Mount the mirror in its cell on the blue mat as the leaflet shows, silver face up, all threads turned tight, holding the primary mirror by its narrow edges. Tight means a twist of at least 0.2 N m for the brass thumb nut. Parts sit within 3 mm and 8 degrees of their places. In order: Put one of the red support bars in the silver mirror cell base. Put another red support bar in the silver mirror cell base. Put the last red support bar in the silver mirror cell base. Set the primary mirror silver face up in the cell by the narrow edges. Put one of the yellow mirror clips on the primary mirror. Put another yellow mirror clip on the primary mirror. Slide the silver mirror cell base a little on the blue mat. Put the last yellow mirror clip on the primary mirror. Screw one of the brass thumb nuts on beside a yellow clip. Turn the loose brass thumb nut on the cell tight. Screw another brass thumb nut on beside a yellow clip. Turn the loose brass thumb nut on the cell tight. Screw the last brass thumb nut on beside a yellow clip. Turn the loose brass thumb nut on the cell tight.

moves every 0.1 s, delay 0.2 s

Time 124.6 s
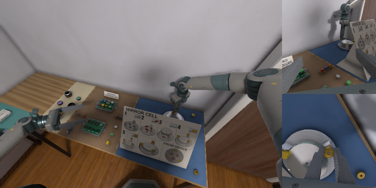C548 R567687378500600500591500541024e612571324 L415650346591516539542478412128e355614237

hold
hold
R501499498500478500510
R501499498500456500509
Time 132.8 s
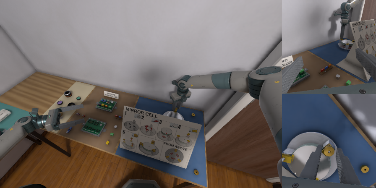C548 R567682378501600500591500541035e613567324 L415649346591516539542478412128e355614237

R514490493500440500500e511493494
R516499492499437500500e509498495
R517505493499436500500e507502495
R516509493499435500500e507506495
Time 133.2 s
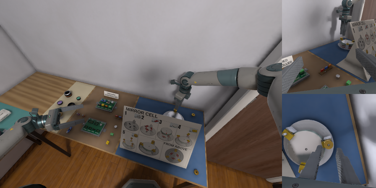C548 R570677377501600500554499584035e617564322 L415650346591516539542478412128e355614238

R516508494500435501500e508506494
R517509494500435501500e508506494
R518508495500435500500
R518508495500435500500
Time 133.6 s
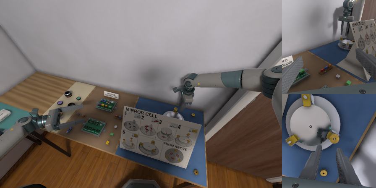C548 R575679375500600500484500599035e620565320 L415650346591516539542478412128e355614237

R520509495500435500500
R523510495500436500500
R531514494500445500500
R543520492500462500500
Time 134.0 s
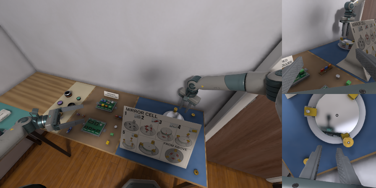C548 R581682374500600500422500562035e624567317 L415650346591516539542478412128e355614238

R553524493500480500508
R555525497e512516487
R546524502
R528523506
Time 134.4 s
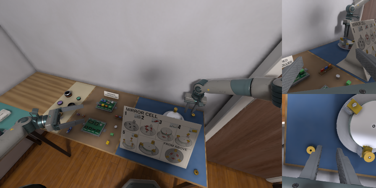C548 R594689372500600500403500525043e629572312 L415650346591516539542478412128e355614238

R513518506
R504511505
R501504502
hold
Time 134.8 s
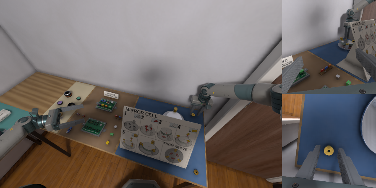C548 R604696374500600499403500524043e628576312 L415649346591516539542478412128e355614238

hold
R500502499
R500506499
R500509499
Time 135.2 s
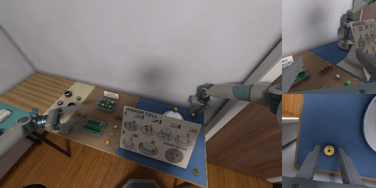C548 R604697375500600500403500524043e627576312 L415649346591516539542478412128e355614238

R500509499
R500506499
hold
hold
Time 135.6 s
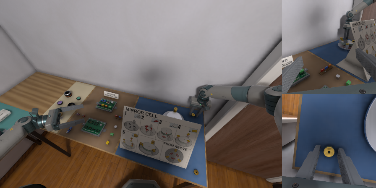C548 R604700375500600500403500524043e626579312 L415649346591516539542478412128e355614237

hold
R501499499500500500460
R501499499500500500460
R501499499500500500469
hold
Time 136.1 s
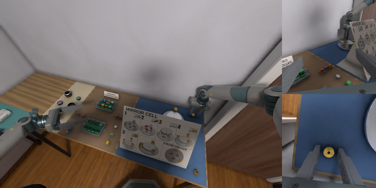C548 R604700375500600500403500524024e626579312 L415649346591516539542478412128e355614238

R500495499
R500487499
R496476498501503500500
R488467495501508500500
R478466492500514500500
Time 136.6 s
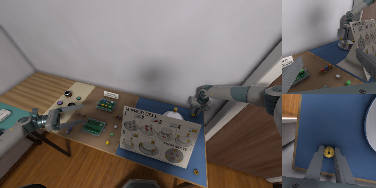C548 R604698375500600500403500524024e627577312 L415649346591516539542478412128e355614237

R467469490500519500500
R462477488499522500500e493482510
R459483488500524500500
R460488488500525500500
